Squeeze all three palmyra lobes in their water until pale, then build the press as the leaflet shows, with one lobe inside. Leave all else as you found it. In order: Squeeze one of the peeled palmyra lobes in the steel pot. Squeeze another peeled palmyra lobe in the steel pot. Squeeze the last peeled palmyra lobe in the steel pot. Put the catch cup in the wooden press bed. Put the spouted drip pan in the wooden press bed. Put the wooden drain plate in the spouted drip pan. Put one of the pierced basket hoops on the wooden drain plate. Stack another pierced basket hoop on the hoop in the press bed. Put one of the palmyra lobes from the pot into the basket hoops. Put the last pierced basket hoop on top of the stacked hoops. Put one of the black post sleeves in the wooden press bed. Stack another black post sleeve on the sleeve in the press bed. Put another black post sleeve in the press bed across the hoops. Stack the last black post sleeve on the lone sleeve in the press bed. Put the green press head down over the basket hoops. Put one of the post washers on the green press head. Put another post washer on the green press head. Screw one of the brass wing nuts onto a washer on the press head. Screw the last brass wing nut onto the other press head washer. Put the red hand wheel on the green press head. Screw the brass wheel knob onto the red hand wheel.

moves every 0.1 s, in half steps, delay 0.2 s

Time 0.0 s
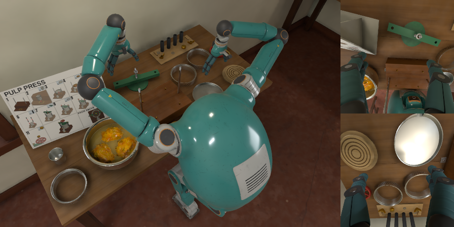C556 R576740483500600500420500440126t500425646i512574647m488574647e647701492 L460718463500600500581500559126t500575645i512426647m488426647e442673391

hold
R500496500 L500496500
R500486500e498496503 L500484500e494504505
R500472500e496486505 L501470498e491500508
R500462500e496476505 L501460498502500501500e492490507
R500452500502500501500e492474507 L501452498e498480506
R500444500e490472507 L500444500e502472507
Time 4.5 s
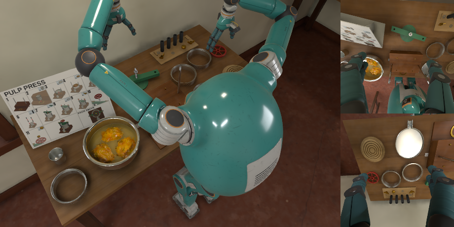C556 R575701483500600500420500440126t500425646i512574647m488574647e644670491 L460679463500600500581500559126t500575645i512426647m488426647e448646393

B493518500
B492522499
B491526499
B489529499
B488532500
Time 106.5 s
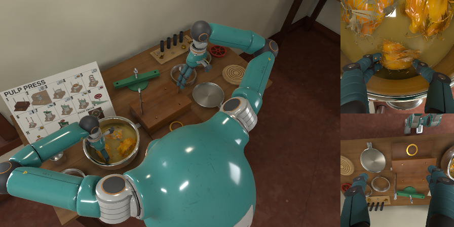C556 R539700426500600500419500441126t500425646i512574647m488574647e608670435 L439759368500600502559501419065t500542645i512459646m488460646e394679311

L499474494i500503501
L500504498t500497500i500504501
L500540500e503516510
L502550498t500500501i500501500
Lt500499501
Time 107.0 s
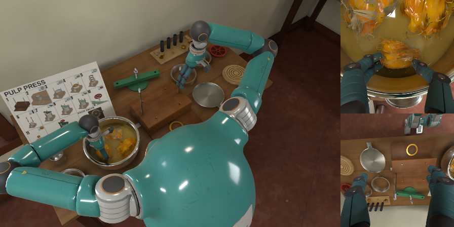C556 R539700426500600500419500441126t500425646i512574647m488574647e608670435 L439758368501600501559500419063t500541645i512460646m488460647e394678311

L499502494i500502501
L497474494t500497501
L498504498i500503502
L500538500
L502550498t500500499i500501500
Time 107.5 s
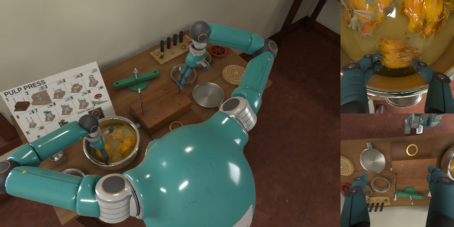C556 R539700427500600500419500441126t500425646i512574647m488574647e608670435 L439757368501600500559500419062t500540646i512461647m488461647e394678311

Lt500499500
L499502494
L499474494t500497502
L500504498
L500538498i500502501
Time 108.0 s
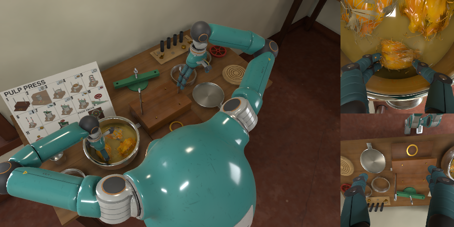C556 R539701427500600499419500441126t500425646i512574647m488574647e608670435 L439756368501600500559500419063t500540645i512460646m488460647e394678311

L500548498t500499500
L499540496t500499500
L499502494e501492506
L499474494t500497501
L500504498i500503501m500502500
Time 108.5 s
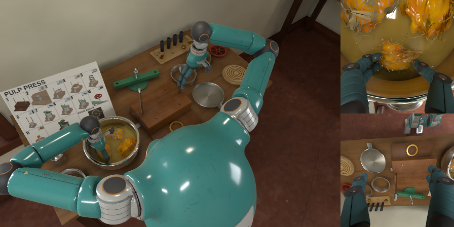C556 R539701426500600500419500441126t500425646i512574647m488574647e608670435 L439758368501600501559500419064t500541645i512459646m488460646e394678311

L500538500m500501500
L500550498t500500499i500501500
Lt500499500
L499502494
L499474494
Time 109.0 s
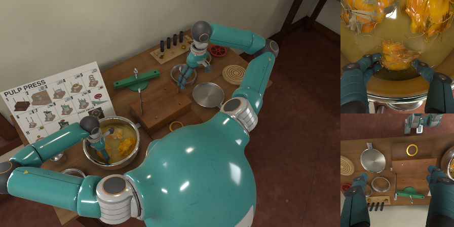C556 R539700426500600500419500441126t500425646i512574647m488574647e608670435 L439759368500600502559501419065t500542644i512459646m488460646e394679311

L500504498t500498501i500503501
L500538500i500503501
L502548498i500501500
hold
L499502494t500498501i500503501
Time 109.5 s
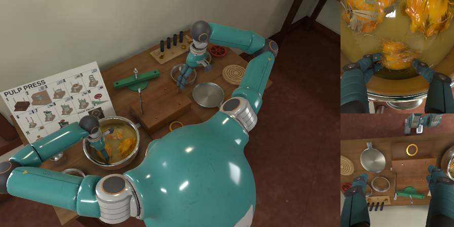C556 R539700426500600500419500441126t500425646i512574647m488574647e608670435 L439759368500600501559501419064t500542645i512459646m488461646e394679311

L499474494
L500504498498500500500t500498501
L500538500e503516510
L500550498t500499500i500501500
Lt500499500
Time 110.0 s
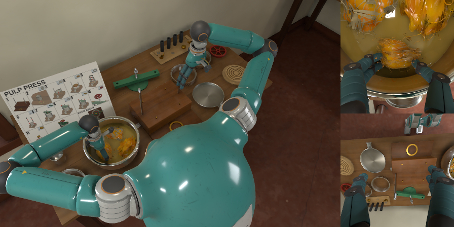C556 R539700426500600500419500441126t500425646i512574647m488574647e608670435 L439758368500600501559501419063t500541645i512460646m488461646e394679311

L499500496
L499474496t500497501
L500504498i500503501
L500538498
L500548498i500501500
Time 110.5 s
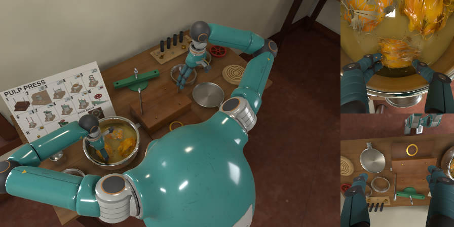C556 R539700427500600500419500441126t500425646i512574647m488574647e608670435 L439757368501600500559500419062t500540645i512461647m488461647e394678311

L499540496i500502501
L499502496
L499474494
L500504498
L500538500e503516508
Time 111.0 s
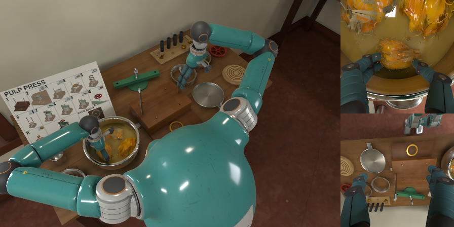C556 R539701427500600499419500441126t500425646i512574647m488574647e608670435 L439756368501600500559500419063t500540645i512460647m488461647e394678311

L500548498i500501500e503520510
L499540496t500499500
L499502496t500498501
L499464496
L500452498t500498501i500503501
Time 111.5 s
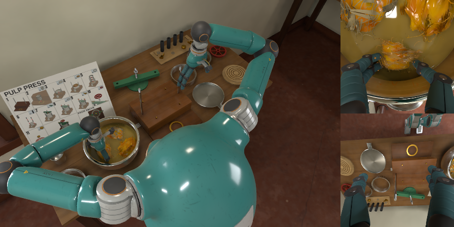C556 R539701426500600500419500441126t500425646i512574647m488574647e608670435 L439758368500600501559500419064t500541645i512459646m488460646e394678311

L500454500i500502501
L502476500t500501500i500500501
Lt500501500i500499500
hold
hold
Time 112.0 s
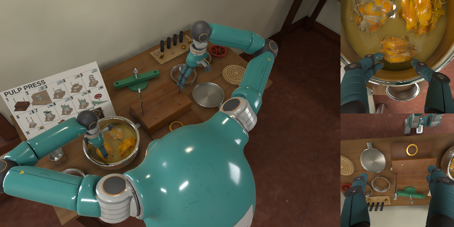C556 R539700426500600500419500441126t500425646i512574647m488574647e608670435 L439750368500600500559500419061t500540646i512462647m488461647e394674310

hold
hold
hold
hold
hold
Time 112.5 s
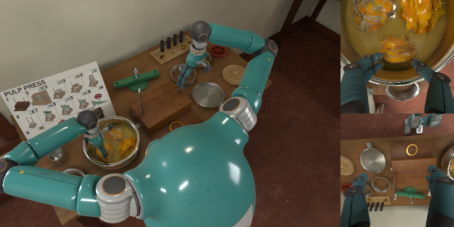C556 R539700426500600500419500441126t500425646i512574647m488574647e608670435 L439750368500600500559500419062t500540646i512461647m488461647e394673310

hold
hold
hold
hold
hold
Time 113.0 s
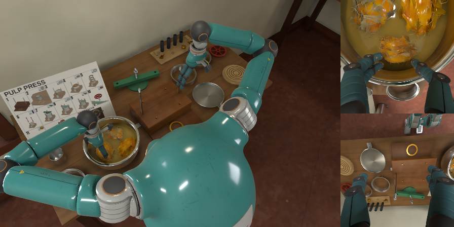C556 R539700426500600500419500441126t500425646i512574647m488574647e608670435 L439750368500600500559500419062t500540646i512461647m488461647e394673310

hold
hold
hold
hold
hold
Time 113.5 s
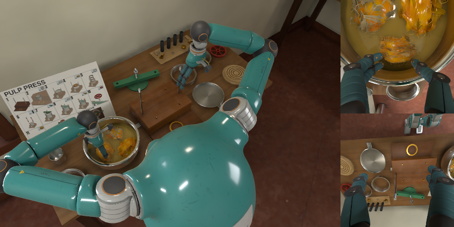C556 R539700426500600500419500441126t500425646i512574647m488574647e608670435 L439750368500600500559500419062t500540646i512461647m488461647e394674310

L502518502
L507538503
L507546503
L503542504
L500538502
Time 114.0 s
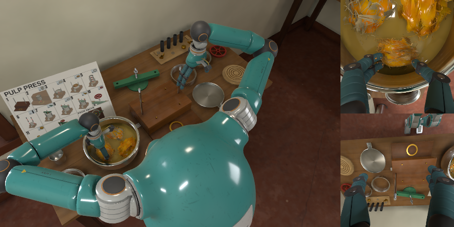C556 R539700427500600500419500441126t500425646i512574647m488574647e608670435 L440756368500600500559499419062t500540646i512461647m488461647e394677312

L500542498498500500500
L499540496t500497500
hold
Lt500494500
Lt500494501
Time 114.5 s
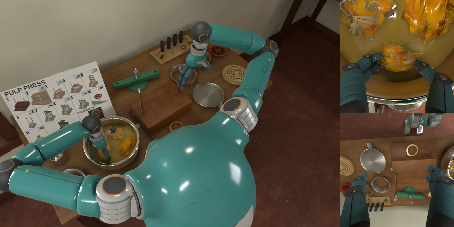C556 R539701426500600500419500441126t500425646i512574647m488574647e608670435 L441759369500600501559501419067t500544645i512460646m488460646e394680313

Lt500493501m500502502
Lt500493501i500502502
L497536492t500492501
L497534492m500503502
L497502494t500491501i500503502m500504502
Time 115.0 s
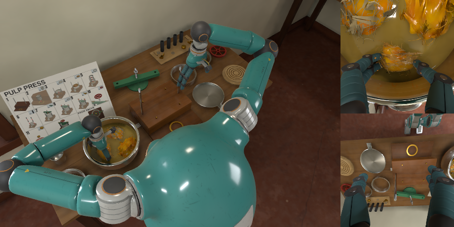C556 R539701426500600500419500441126t500425646i512574647m488574647e608670435 L441759369500600501559501419067t500543645i512459646m488459646e394680313

L497476494e500478498
L498502498t500493501i500504501m500505501
L500538500
L501552496t500500501i500501499m500500499
L499548494t500501500
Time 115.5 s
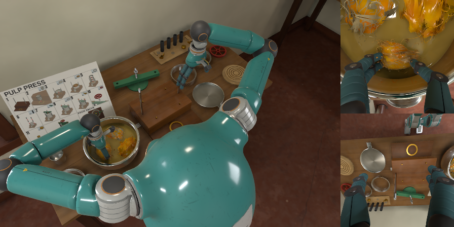C556 R539700426500600500419500441126t500425646i512574647m488574647e608670435 L440758369500600501559501419058t500536646i512461647m488461647e394678313

L499510494
L499478492
L497504496t500501501m500502501
L500538498
L502550498t500502500m500501500
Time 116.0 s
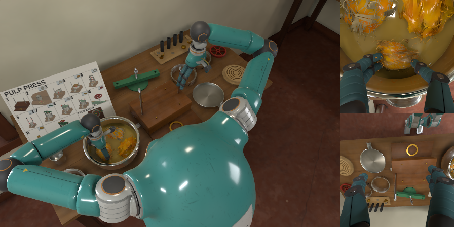C556 R539700427500600500419500441126t500425646i512574647m488574647e608670435 L440757369500600500559500419060t500538646i512461646m488461647e394678313

L499546494i500500501m500501500
L499508492
L499476492
L499502496m500502501e500494502
L500538500
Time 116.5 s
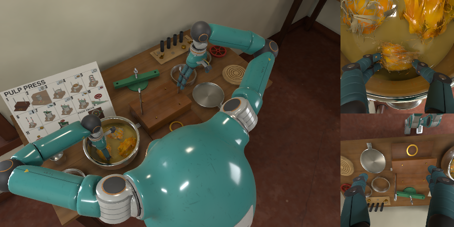C556 R539701427500600499419500441126t500425646i512574647m488574647e608670435 L440757368500600500559500419063t500540645i512460647m488460646e394678312

L502550498
L499544494
L499506492i500502501
L499476492t500496501
L499502496m500502502
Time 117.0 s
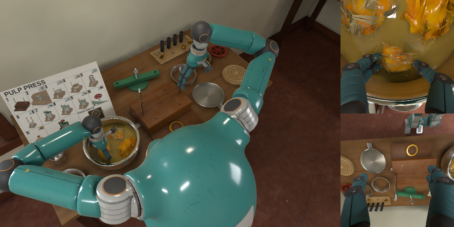C556 R539701426500600500419500441126t500425646i512574647m488574647e608670435 L441758369500600501559501419065t500542645i512459646m488460646e394678313

L500536500m500501501
L500550498i500501500
L499546494t500499500m500501500
L499508492
L499476492t500497501
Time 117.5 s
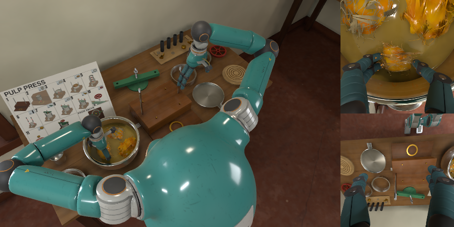C556 R540700426500600500419500441126t500425646i512574647m488574647e608670435 L441759369500600501559501419065t500542645i512460646m488459646e395679313

L497502496i500503501m500503501
L500536500e503514508
L502548498i500501500m500501500
L499546494
L499508494
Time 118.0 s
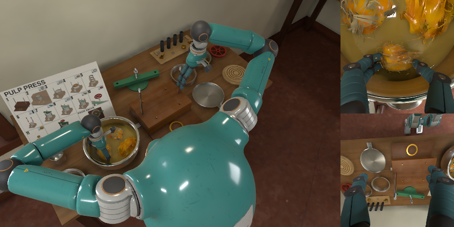C556 R539700426500600500419500441126t500425646i512574647m488574647e608670435 L441759369500600501559501419065t500542645i512460646m488460646e394679313

L499476494
L497500496t500497501
L498536498i500502501
L502550498t500499500
L499546496t500499500m500501501
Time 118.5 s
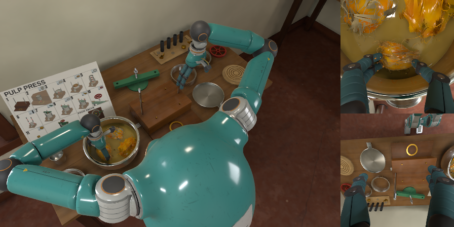C556 R539700426500600500419500441126t500425646i512574647m488574647e608670435 L440758369500600501559500419063t500540646i512460646m488460646e394679313

L497508494
L499476492
L499502494
L500538498
L500548498i500501500e503522508
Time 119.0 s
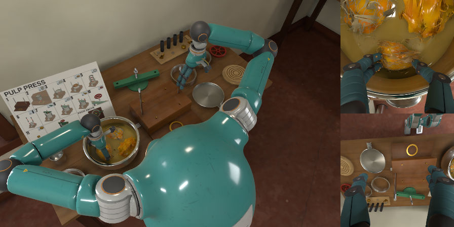C556 R539700427500600500419500441126t500425646i512574647m488574647e608670435 L440757368500600500559500419062t500540645i512461647m488461647e394678312

L499544496i500501500m500501500e501518508
L499508494e500498502
L499476492m500502501
L497500496t500497501i500502501m500503501
L500538500
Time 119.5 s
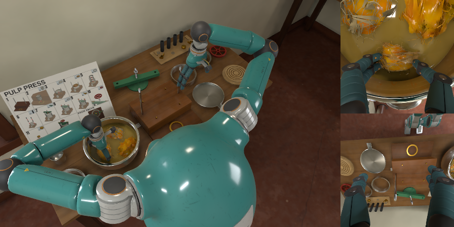C556 R539701427500600500419500441126t500425646i512574647m488574647e608670435 L440756368500600500559500419063t500540645i512460646m488460646e394677313

L502550498t500500501m500501500
L499544494t500499500m500501500
L497508494t500498501
L497476494t500497501
L499500496m500502502
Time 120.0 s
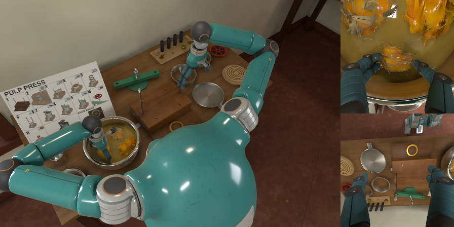C556 R539701426500600500419500441126t500425646i512574647m488574647e608670435 L441758369500600501559501419065t500541645i512460646m488460646e394678313

L500536498m500501501
L500550498
L499546494t500499500
L499508494
L499476494t500497501
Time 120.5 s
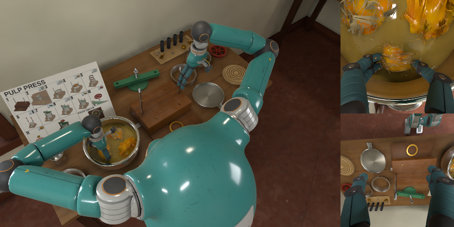C556 R540700426500600500419500441126t500425646i512574647m488574647e608670435 L441759369500600501559501419065t500542645i512460646m488459646e395679313

L497502496m500503501
L500536498e501514506
L502548498m500501500
L499546494t500499500
L497508494
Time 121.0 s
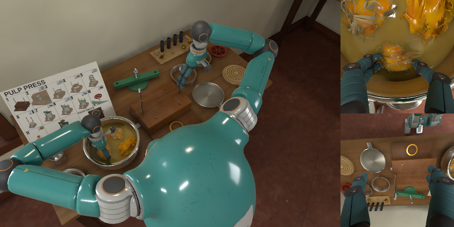C556 R539700426500600500419500441126t500425646i512574647m488574647e608670435 L441759369500600501559501419065t500541645i512460646m488459646e394679313

L497476492t500497501m500503501
L497500496i500503501
L500536500
L502550498i500501500m500501500
L499544494t500499500m500501500
